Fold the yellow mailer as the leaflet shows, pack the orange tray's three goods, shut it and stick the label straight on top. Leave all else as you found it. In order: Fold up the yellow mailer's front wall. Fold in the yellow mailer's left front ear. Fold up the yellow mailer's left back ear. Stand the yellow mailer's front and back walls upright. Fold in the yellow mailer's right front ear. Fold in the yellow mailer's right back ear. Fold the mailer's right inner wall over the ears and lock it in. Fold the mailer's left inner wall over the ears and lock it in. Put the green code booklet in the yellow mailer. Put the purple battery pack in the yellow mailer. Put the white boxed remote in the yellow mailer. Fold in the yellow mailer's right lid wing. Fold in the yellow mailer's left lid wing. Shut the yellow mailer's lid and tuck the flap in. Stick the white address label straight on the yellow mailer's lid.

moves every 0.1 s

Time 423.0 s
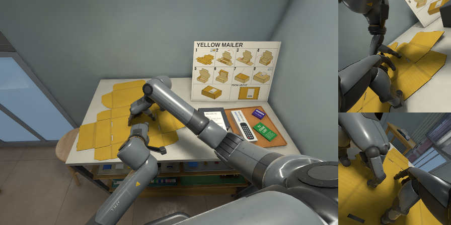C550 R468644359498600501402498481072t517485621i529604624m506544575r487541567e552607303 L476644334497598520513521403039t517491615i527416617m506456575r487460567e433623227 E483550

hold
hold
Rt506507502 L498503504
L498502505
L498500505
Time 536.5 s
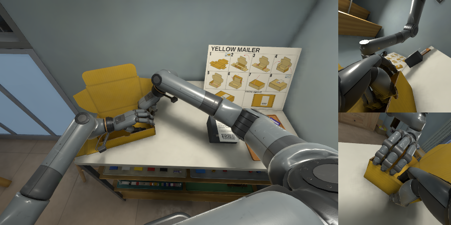C550 R477642363499600501407500464005t516535624i524556625m506556624r487556621e564592316 L477634344565572525432570476038t517476623i526422626m506422625r485424622e409609244 E483550

L496524500i499513498m500512498r501508499
Rr500498499 L497524500i499515498m500515498r501509498
L498524500i498517497m500517497r501511498
L498524500i498518497m500519497r501512497
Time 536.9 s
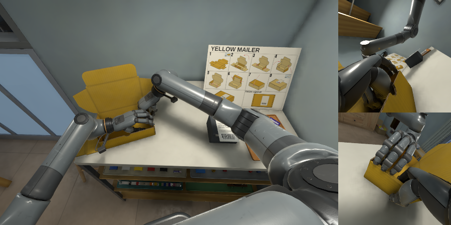C550 R477642363499600501407500464005t516535623i524557625m506556624r487556621e564592316 L476634344566571526433571477039t517477623i526422625m506421626r485424622e409610244 E483550

Li498520496m500520496r501513497
R501507501 Li498521496m500522495r501513497
Li498522496m500523495r501514497
Li498522495m500524494r501514497
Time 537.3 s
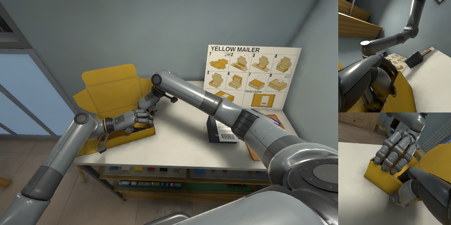C550 R477642363499600501407500464005t516535623i524557625m506557624r487557621e564592316 L477634344566570526434571477036t517477623i526425625m506423626r485427621e409610244 E483550

Li498523495m500524494r501514497
Li498523494m500525493
Rt503516495i499492497m500494498 L496523499i498523494m500525492r501514496
R499503503500500500500t504525489i499487494m500491496r500496498 L498502503499500500500i498523494m500525492
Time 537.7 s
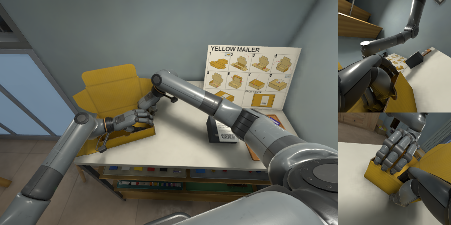C550 R477642363499600501407499464004t517536623i524557625m506557625r487557621e563592316 L477633344566570526434571477032t517477623i526429625m506428625r485432620e409610244 E483550

Rt504528488i499485494m500490496 L498503503m500525491
Rm500490495 Lr500502500
Ri499483493 Li499508497r499492503
Li499506498m500511494r499490503
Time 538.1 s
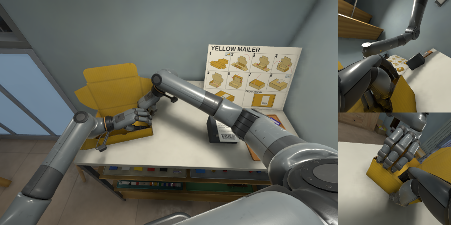C550 R477642363499600501407499464003t517537623i524558625m506556624r487555620e564592315 L478631344568569526435573478021t517476623i525440622m506438623r486436620e410610244 E483550

Rt503528487i499482492m500490495 L494508501i500504499m500510494r499492502
L491503499i500502500m500508495
L487493498t500502501i500499501m500506496r500496500
L484480498t500509500i501490502m500500497r499491500
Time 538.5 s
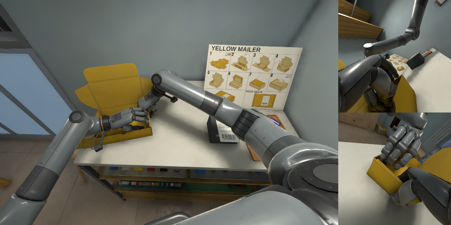C550 R477642363499600501407499464003t517537623i524558625m506556624r487555619e564592315 L474629343567570525434571477020t517478624i525440623m506443620r485429621e409609242 E483550

R501502501t502517493i499488496m500494497r500499500 L481472498t500513500i502480502m500482503r499488500
R501499501t500503499i500498500m500499500r500499500 L470475497i502480502m500478505r499490500e483488495
R501497501t500499500i500501500m500501500r500501500 L459480497m500482504e482487494
R500494500t500499500i500502500m500502500r500502500 L453483497m500490501e484488494
